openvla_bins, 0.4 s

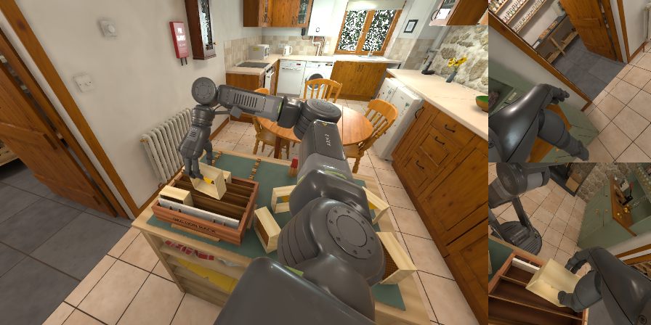R -126 19 544, 5 71 70, -45 64 -62, 41, tips 15 19 124, 24 75 126, 6 75 125, -10 40 59, -20 38 57. L -624 191 -98, 0 79 62, 84 33 -43, 96, tips 15 12 123, 21 -106 124, 4 -106 125, -13 -107 122, -28 -104 102. Base. Head -57 38. Camera 623, 0 -79 -62

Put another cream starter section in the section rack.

103 145 130 128 111 111 70 128 128 128 128 128 128 128 128 128 128 128 128 128 128 128 127 129 128 128 128 128 255 128 128 128 128 128 128 128 128 128 128 128 128 128 128 128 128 128 128 128 128
